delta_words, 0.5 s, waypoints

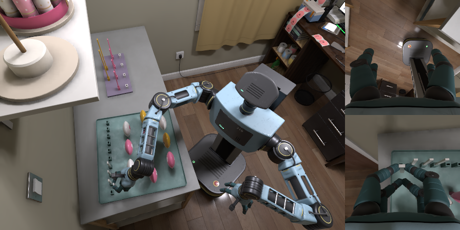R -222 1026 232, -60 79 -13, -21 0 98, 7, tips 19 -12 130, 19 11 131, -19 5 131, -19 -6 130. L 325 1018 172, 0 100 1, -70 0 72, 112, tips 19 66 131, 19 -66 131, -19 -66 131, -19 66 131. Base. Camera 1157, 3 86 52, 100 -3 0

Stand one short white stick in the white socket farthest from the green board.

R up 1 away 4 tipaway 0 close 7t500510496i500483492m500484491r500515492 L left 1 up 2 away 4 tipaway 0 B449411502
